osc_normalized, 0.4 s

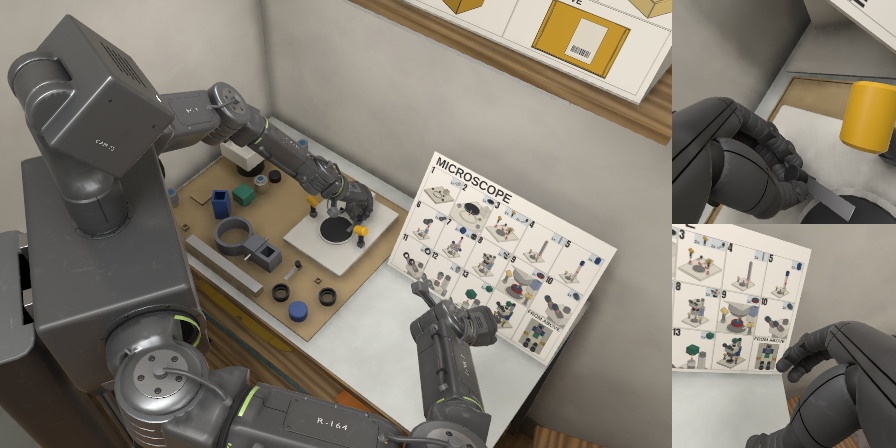R 550 -92 270, 0 31 -95, 100 -1 0, 55, tips 13 6 104, 20 73 105, 5 73 106, -8 34 55, -18 32 50. L 542 377 45, 3 0 -100, -100 -4 -3, 7, tips 13 -28 104, 20 -49 106, 6 -46 105, -9 -35 50, -18 -34 45. Base. Camera 149 -554 1278, 21 59 -78, 94 -34 0

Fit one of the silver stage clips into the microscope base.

[0.000, 0.000, 0.000, 0.000, 0.000, 0.000, -0.36, 0.000, 0.000, 0.000, 0.000, 0.000, 0.000, 0.000, 0.000, 0.000, 0.000, 0.000, 0.000, 0.000, 0.000, 0.000, 0.000, 0.000, 0.000, 0.000, 0.000, 0.000, 0.77, -0.011, 0.055, 0.012, 0.003, -0.035, 0.008, -0.002, -0.014, 0.001, 0.000, 0.000, 0.000, 0.000, 0.000, 0.000, 0.000, 0.000, 0.000]
